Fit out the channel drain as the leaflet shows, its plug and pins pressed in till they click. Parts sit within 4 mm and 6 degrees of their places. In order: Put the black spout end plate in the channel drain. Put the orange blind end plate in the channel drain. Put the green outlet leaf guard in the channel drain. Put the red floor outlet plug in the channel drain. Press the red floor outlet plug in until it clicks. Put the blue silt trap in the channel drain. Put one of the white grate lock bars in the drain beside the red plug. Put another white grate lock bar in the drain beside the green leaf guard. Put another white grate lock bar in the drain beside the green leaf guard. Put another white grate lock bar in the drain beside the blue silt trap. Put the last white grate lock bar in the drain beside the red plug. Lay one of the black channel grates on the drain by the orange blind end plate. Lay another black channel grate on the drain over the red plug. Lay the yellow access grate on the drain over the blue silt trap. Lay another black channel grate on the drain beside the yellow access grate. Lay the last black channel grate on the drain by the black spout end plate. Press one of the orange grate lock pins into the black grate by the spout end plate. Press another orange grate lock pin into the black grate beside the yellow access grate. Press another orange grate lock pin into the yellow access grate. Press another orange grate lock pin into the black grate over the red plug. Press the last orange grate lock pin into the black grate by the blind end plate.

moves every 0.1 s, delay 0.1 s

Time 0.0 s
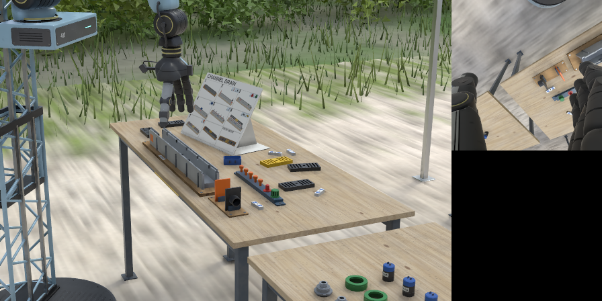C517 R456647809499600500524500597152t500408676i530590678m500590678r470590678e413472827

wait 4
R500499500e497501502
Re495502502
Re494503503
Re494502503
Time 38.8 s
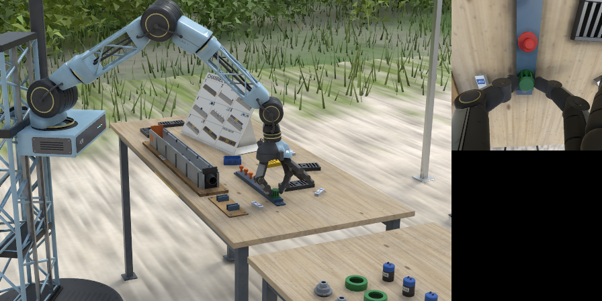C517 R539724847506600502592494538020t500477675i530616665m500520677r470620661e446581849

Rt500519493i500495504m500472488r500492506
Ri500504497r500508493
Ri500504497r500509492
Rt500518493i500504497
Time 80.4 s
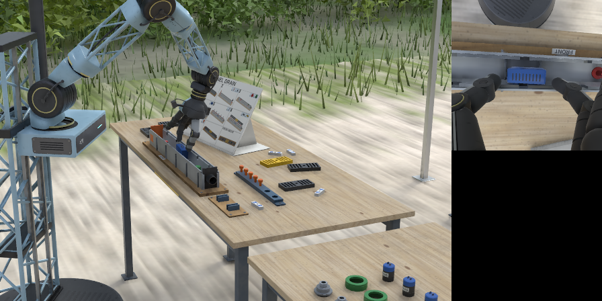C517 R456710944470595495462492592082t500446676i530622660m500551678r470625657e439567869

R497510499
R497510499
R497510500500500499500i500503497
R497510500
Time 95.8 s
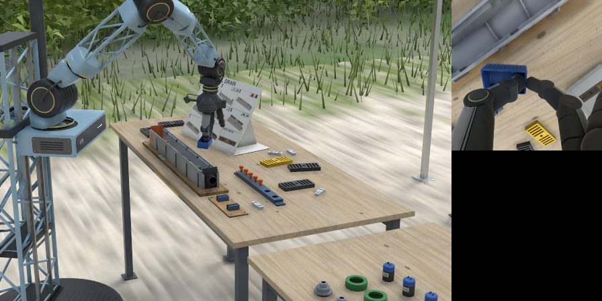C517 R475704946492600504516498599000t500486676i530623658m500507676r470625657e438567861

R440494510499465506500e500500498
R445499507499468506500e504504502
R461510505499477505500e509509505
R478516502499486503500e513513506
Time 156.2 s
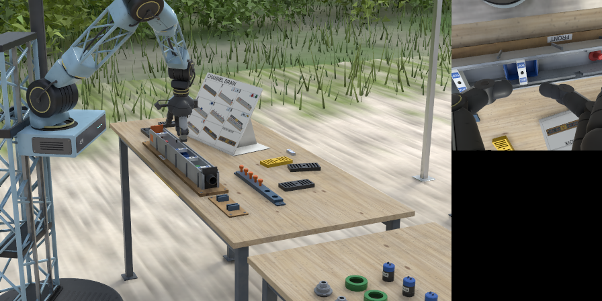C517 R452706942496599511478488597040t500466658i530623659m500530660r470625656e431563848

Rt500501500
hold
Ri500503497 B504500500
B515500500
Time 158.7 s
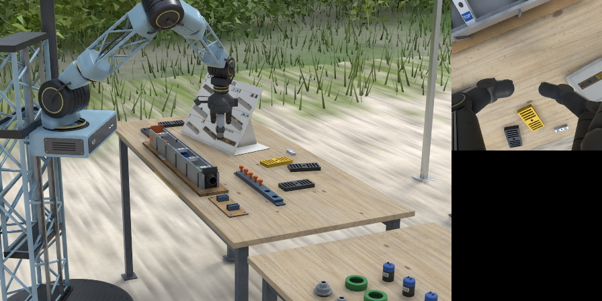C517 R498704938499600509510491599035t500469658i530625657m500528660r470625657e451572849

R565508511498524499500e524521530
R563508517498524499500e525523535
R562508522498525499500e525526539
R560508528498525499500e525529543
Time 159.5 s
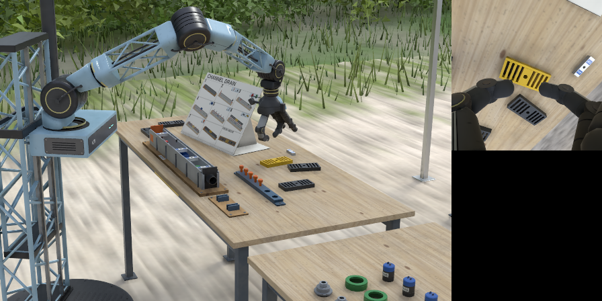C517 R543711955501600504567497574036t500469658i530625657m500528660r470623658e468593876

R539516543499522500500
R532522541499521500500e510550554
R527527540499520499500e508554551
R519531532499517499500e503548542
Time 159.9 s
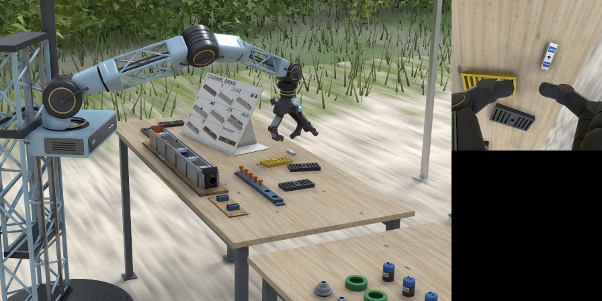C517 R560719973500600501588500547036t500469658i530625657m500528660r470623658e475618904

R511529519500512499500
R504522508500507499500
R501511502
hold
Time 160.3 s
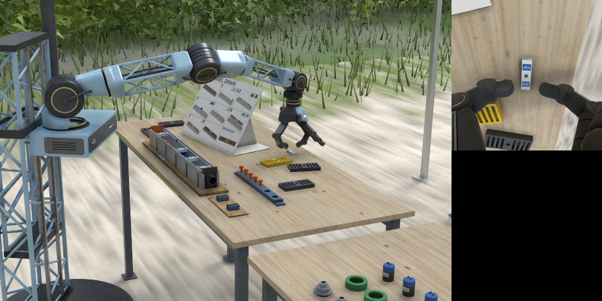C517 R564729980500600500594500533036t500469658i530625657m500528660r470623658e475629912

hold
hold
R499505501t500503499m500498500
R498510503t500506499m500495500
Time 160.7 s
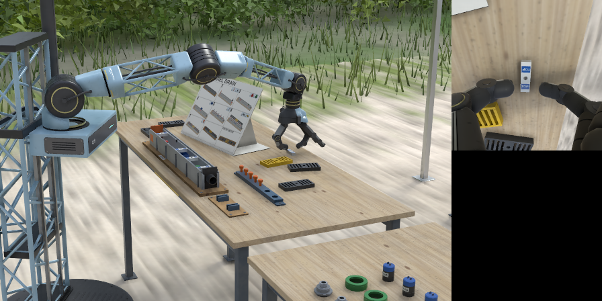C517 R564729980501600500594499533036t500469658i530625657m500528660r470623658e475628912

R498513504500499500500
R499512503t500504500m500495500
R499508501m500495500
R500506500t500502500m500495500
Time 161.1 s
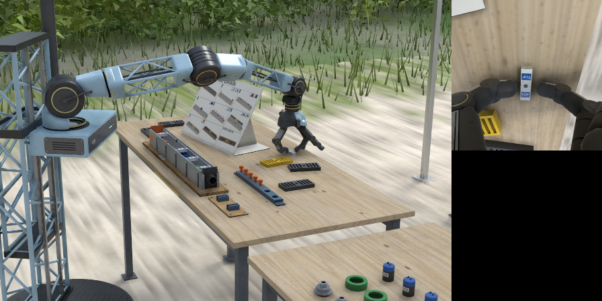C517 R564734981501600500594499534026t500474658i530625657m500524660r470623658e475631913

Rt500503500m500495500
Rt500503500m500495500
Rt500504500m500495500
Rt500504500m500495500
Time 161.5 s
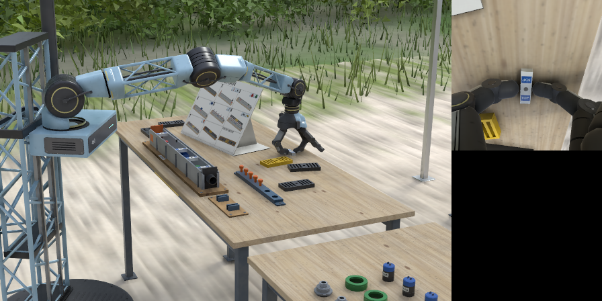C517 R564735982501600500594499534017t500477658i530625657m500517660r470623658e476632913

Rt500504500m500495500
Rt500499500m500499499
Rt500501499i500497503m500496498r500499500
Rt500503498i500493506m500494496r500495504
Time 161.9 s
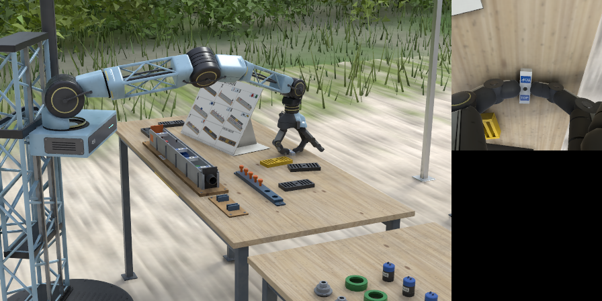C517 R564735982501600500594499534013t500478657i530625657m500515660r470623659e476632913

Ri500493506m500493496r500492507
Rt500505499i500492506m500492497r500493506
Ri500492506r500494504
Ri500492506r500495504
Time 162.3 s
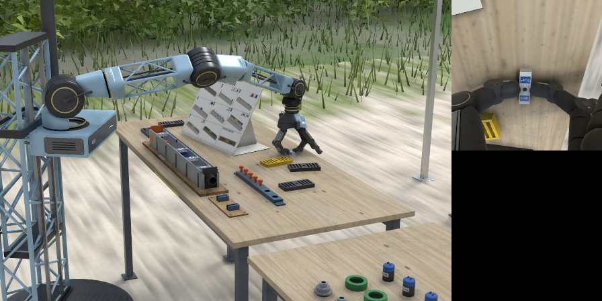C517 R564735982501600500594499534011t500479657i530615664m500513660r470611668e476632913

Ri500492505r500497502
Ri500492505
Rt500504498i500492505
Ri500492505r500499501
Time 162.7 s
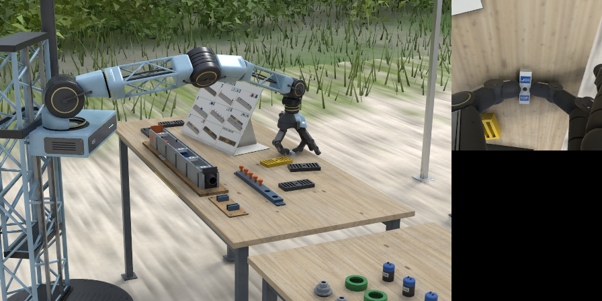C517 R564735982501600500594499534011t500479657i530606671m500513660r470608670e476632913

Ri500492504r500498501
hold
Ri500505497r500502499
Ri500506497r500502499
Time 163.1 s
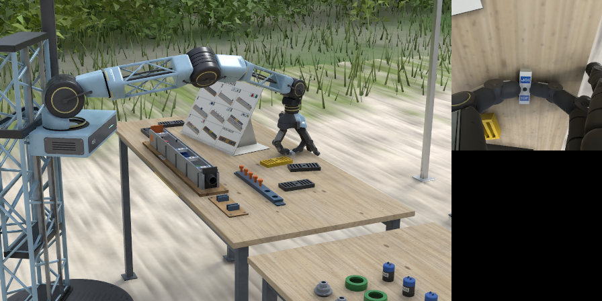C517 R564735982501600500594499534011t500479657i530598675m500513660r470603674e476632913

hold
Ri500505497r500502499
Ri500505497r500502499
Ri500505497
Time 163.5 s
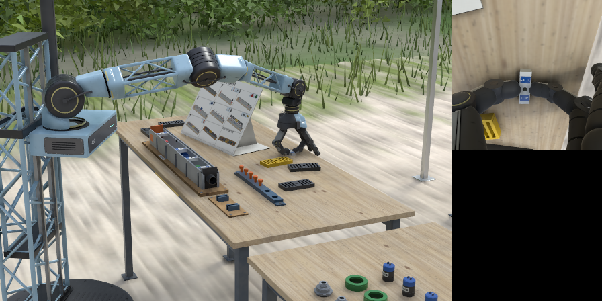C517 R564735982501600500594499534011t500479657i530607670m500513660r470606672e476631913

Ri500505497r500502499
Ri500505496r500502499
hold
hold
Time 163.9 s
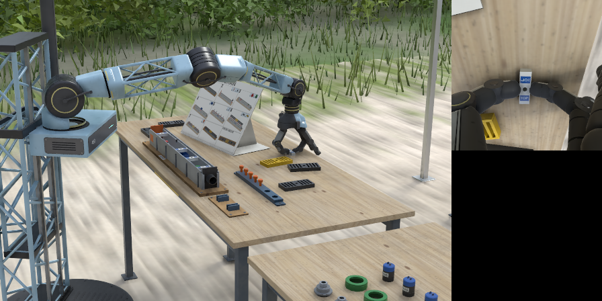C517 R564735982501600500594499534011t500479657i530611667m500513660r470607671e476631913

R498488497500502499500i500514489r500513490
R496476492500504499500i500513490
R488468481500509498500i500511491r500514489
R480471471500513499500r500510491e495448466
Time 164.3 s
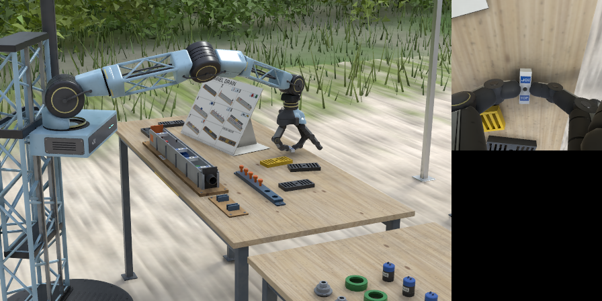C517 R562728978503600500596497528011t500479657i530625657m500514660r470620661e475621909

R473475465499515499500e493448458
R467480463499516499500
R460484463499517498500
R453486464499518498500
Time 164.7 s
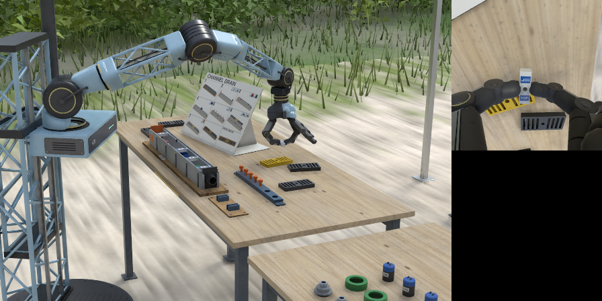C517 R552720966505600498599495509011t500479657i530626655m500514660r470622659e472605896

R447488468499519499500
R441491474498520499500e470448489
R436492480498520499500
R432491489498520499500
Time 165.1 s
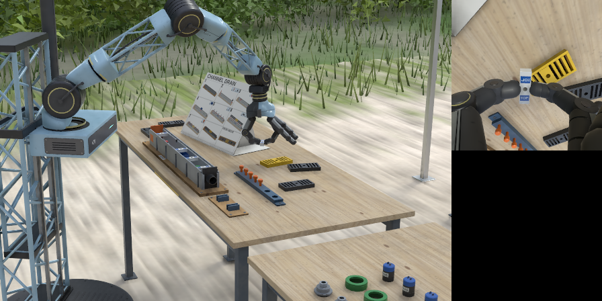C517 R530716953508600495598491483011t500479657i530626655m500514660r470622659e461582888

R431492496498521500500
R432493504497521500500e466465521
R432493509497521500500e467470524
R433492514497520500500e467474527
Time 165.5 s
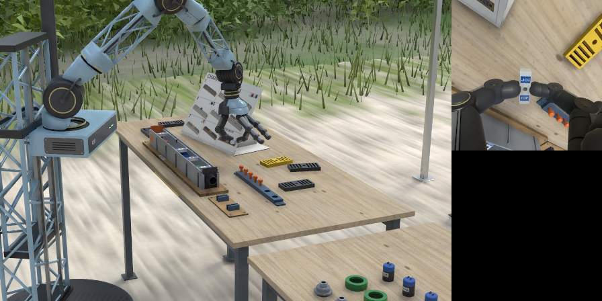C517 R503713951508599490589488455011t500479657i530626655m500514660r470622659e446564893

R433492518497520500500e467477528
R434492521497521500500e469481528
R434492522497521500500e470484527
R435492523496521500500e472487526
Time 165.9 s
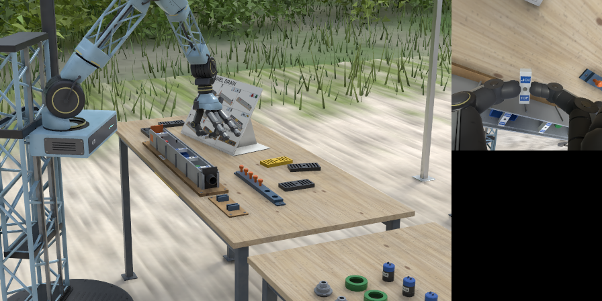C517 R476710958506599485572485432011t500479657i530626655m500514660r470622659e433554904

R435494523496520501500
R436497521497520501500
R440501517497519501500
R456510512498514501500
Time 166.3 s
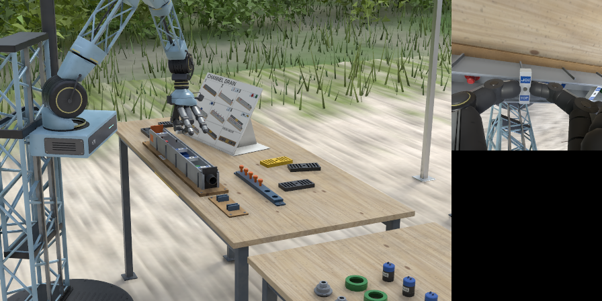C517 R447708966501598479547481414011t500479657i530626655m500514660r470622659e419548916

R475518507499509501500
R491516503
hold
R500500500500500501500
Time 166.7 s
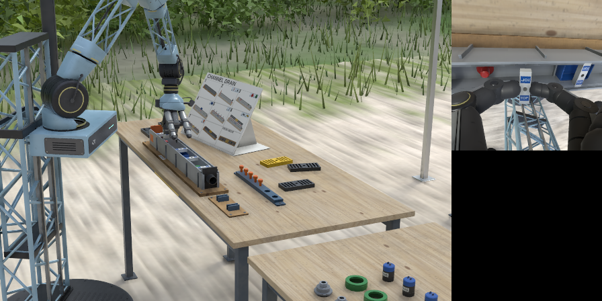C517 R441713967499597478540480410011t500479657i530626655m500514660r470622659e419550921

hold
hold
R500501501499500500500
R500503503498500500500
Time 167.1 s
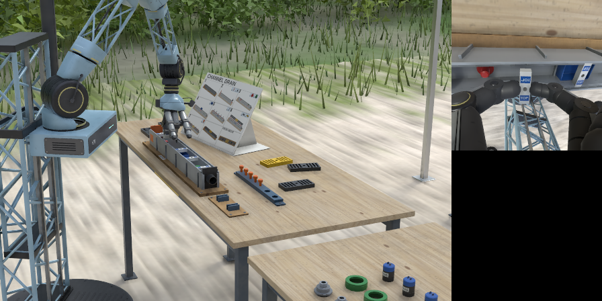C517 R441713967498597477540480410011t500479657i530626655m500514660r470622659e419550921

R501505504497500500500
R502505502
R501504500499500499500
R500503500500500498500
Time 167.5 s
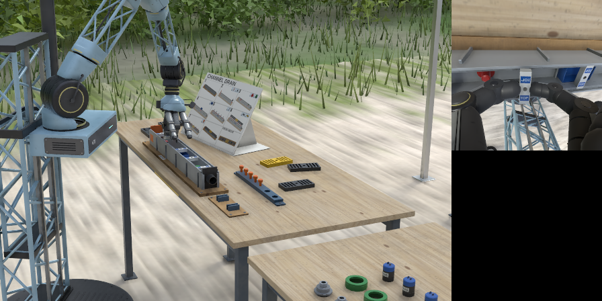C517 R441715968498597474539477411011t500479657i530626655m500514660r470622659e420552924

R499503501501500497500
R499503500503500494500
R499502499503500492500e487493503
R498501502503500494500
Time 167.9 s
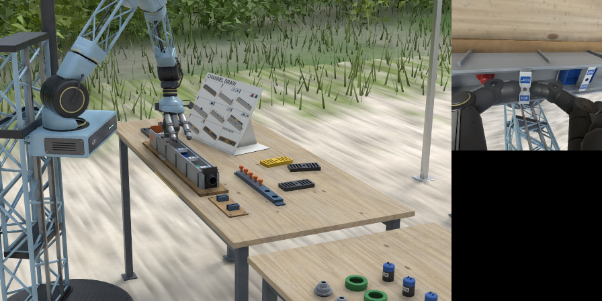C517 R441716968504597477538477410011t500479657i530626655m500513660r470622659e418552925

hold
R500502501504500500500
R500503499506500502500
R500504499507500503500
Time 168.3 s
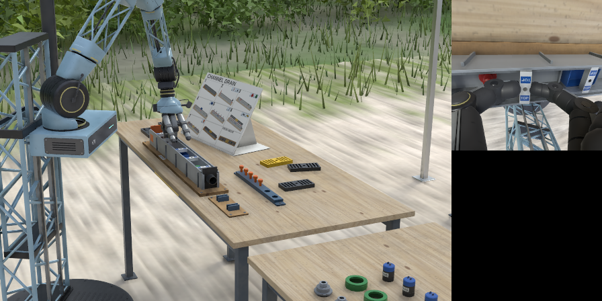C517 R441717969507598482537481409011t500479657i530626655m500514660r470622659e417550924

R501505499506500503500
R500505499505500502500
R500504499
hold
